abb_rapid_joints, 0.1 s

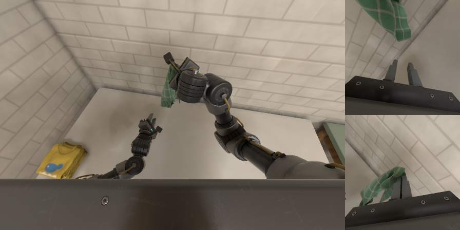R joints 38 -2 -32 124 -51 -102 25, 569 -25 1226, 90 13 -41, 40 -59 70, 2. L joints 6 19 -61 105 50 -30 -57, 510 115 937, 94 -13 -31, -33 -36 -87, 27. Torso joints 890. Base. Head 0 57. Camera 120 0 1572, 54 0 -84, 0 -100 0
T_ROB_R: MoveAbsJ [38.1,-1.7,-32.2,123.9,-51.0,-101.7,24.6], vmax, fine, tool0;
T_ROB_R: g_MoveTo 1.8;
T_ROB_L: MoveAbsJ [5.9,19.2,-60.8,104.9,50.5,-29.6,-57.2], vmax, fine, tool0;
T_ROB_L: g_MoveTo 27.3;
Set_torso [889.6];
Set_base [0.0,0.0,0.0];
Set_head [0.1,57.2];

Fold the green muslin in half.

T_ROB_R: MoveAbsJ [40.3,-1.4,-34.5,121.7,-51.9,-102.7,28.9], vmax, fine, tool0;
T_ROB_R: g_MoveTo 0.0;
T_ROB_L: MoveAbsJ [4.3,17.5,-59.6,107.1,51.9,-29.7,-53.6], vmax, fine, tool0;
